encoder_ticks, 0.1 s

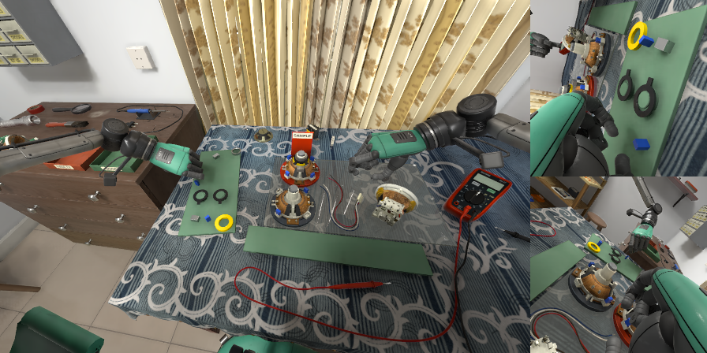R joints 89 38 -84 71 138 -73 -86, 543 -75 106, -9 33 -94, -26 90 34, 22, tips 17 21 106, 17 73 108, 6 44 74, -10 40 66, -22 39 59. L joints 94 85 -102 92 140 -55 -124, 494 381 44, 46 -11 -88, 12 99 -5, 12, tips 18 -28 106, 17 -66 107, 7 -43 74, -10 -40 66, -22 -39 60. Torso joints 180. Base. Head 18 36. Camera 172 27 473, 63 25 -73, 30 -95 -6
3060,2484,1090,2851,3624,1214,1073,22,17,21,106,17,73,108,6,44,74,-10,40,66,-22,39,59,3114,3019,893,3091,3644,1422,632,12,18,-28,106,17,-66,107,7,-43,74,-10,-40,66,-22,-39,60,180,0,0,2048,2253,2457

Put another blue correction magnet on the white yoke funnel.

3060,2484,1090,2851,3624,1214,1073,22,17,21,106,16,73,108,6,43,74,-10,40,66,-21,39,59,3112,3017,891,3089,3646,1424,629,12,18,-27,106,18,-65,108,7,-43,74,-10,-40,66,-21,-40,59,180,0,0,2048,2253,2457
